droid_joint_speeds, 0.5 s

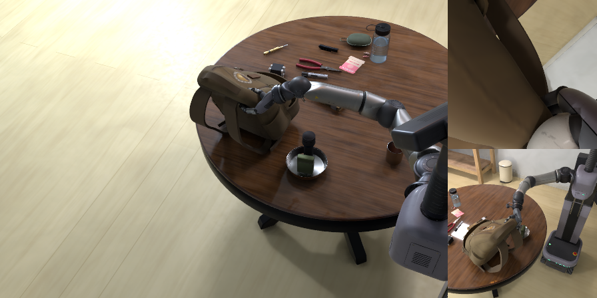R joints 74 57 119 75 84 40 52, 707 -307 1073, 98 -21 -7, 11 77 -63, 37, tips 14 8 104, 17 58 106, 3 58 106, -11 60 103. Torso joints 759. Camera 96 790 2268, 37 -55 -75, -89 -45 -11

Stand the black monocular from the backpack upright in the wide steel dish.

[0.00, 0.03, 0.13, -0.47, 0.72, 0.00, -0.42, 0.72, 0.000, 0.000, 0.000, 0.000, 0.000, 0.000, 0.000, 0.000, 0.000, 0.000, 0.000, 0.000, 0.001]
